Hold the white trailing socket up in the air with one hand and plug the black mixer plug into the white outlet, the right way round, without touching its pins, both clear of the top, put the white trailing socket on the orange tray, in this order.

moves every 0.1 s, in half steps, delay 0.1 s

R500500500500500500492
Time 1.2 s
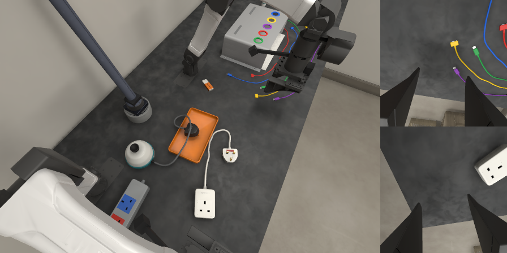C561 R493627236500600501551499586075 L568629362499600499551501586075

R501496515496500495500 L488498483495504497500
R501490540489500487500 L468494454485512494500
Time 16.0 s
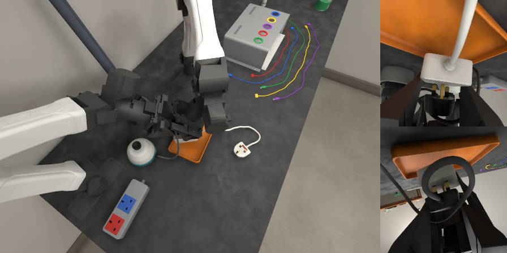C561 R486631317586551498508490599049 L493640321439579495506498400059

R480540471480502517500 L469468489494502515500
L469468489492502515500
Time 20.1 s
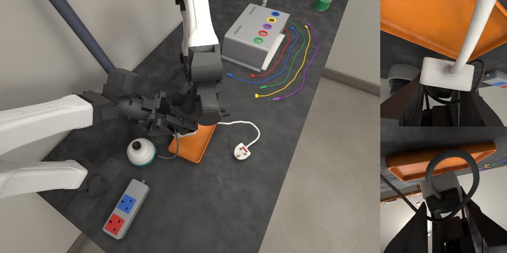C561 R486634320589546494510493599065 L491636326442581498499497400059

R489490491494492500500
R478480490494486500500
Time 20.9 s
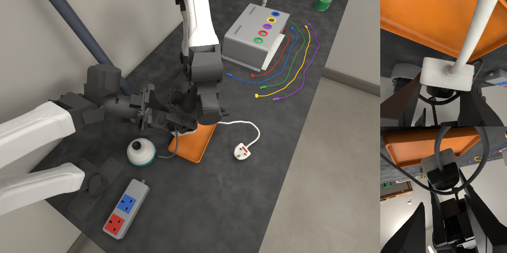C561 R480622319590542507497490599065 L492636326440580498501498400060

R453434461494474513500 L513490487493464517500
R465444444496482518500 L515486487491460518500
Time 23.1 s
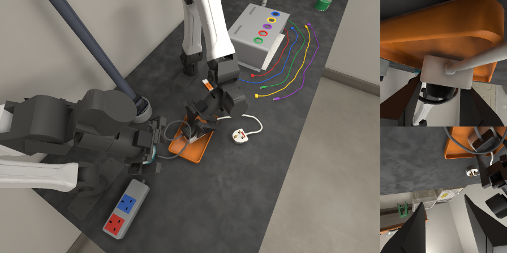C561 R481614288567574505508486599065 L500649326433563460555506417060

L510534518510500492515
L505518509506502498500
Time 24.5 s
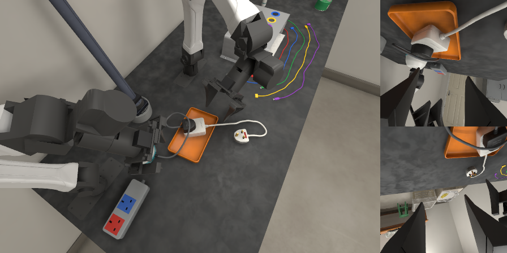C561 R481614288567574505507486599065 L520629333445569453574514434075

L556472536534444499500
L552484531534450501500
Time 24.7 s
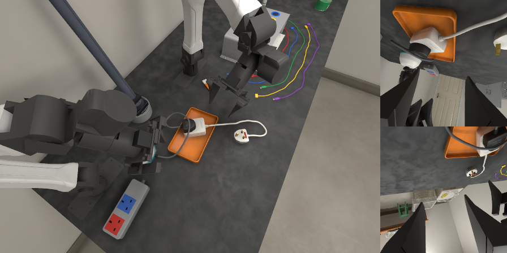C561 R481614288567574505507486599065 L523627335450572451581518444075

L542494526530458503500
L532496519524470503500
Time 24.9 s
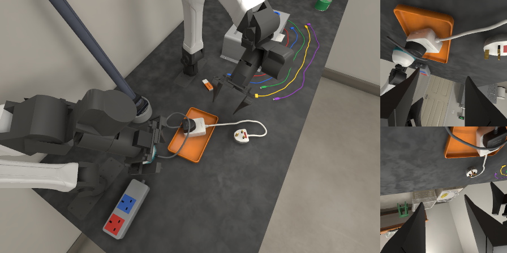C561 R481614288567574505507486599065 L526627337454574451586522453075

hold
L513500508
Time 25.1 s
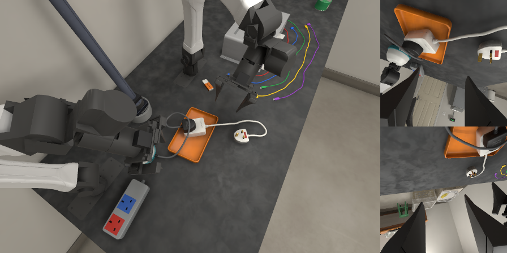C561 R481614288567574505507486599065 L528627338457576452588524458075

hold
hold
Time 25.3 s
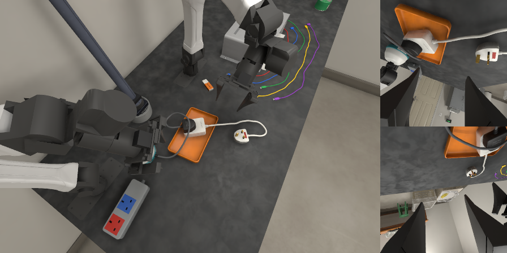C561 R481614288567574505507486599065 L528627338457577452588524460075

hold
hold
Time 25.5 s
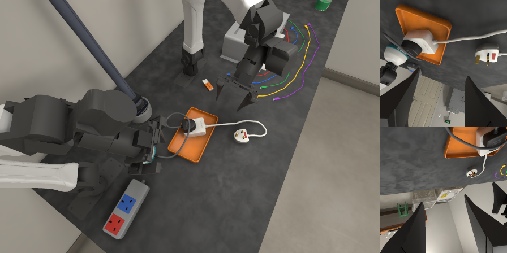C561 R481614288567574505507486599065 L528627338457577452588525461075

hold
hold
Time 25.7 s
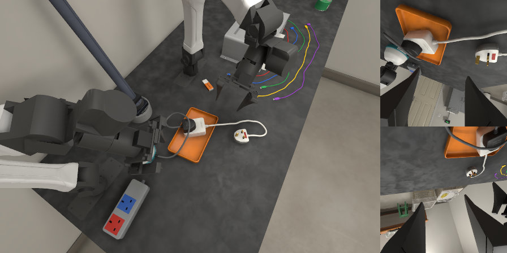C561 R481614288567574505507486599065 L528627338457577452589525461075

hold
hold
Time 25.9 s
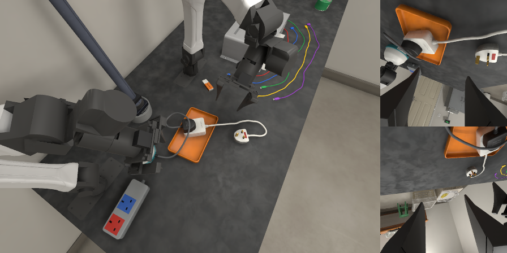C561 R481614288567574505507486599065 L528627338457577452589525461075

hold
hold
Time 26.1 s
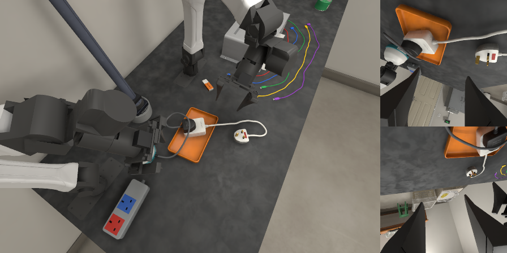C561 R481614288567574505507486599065 L528627338457577452589525461075

done
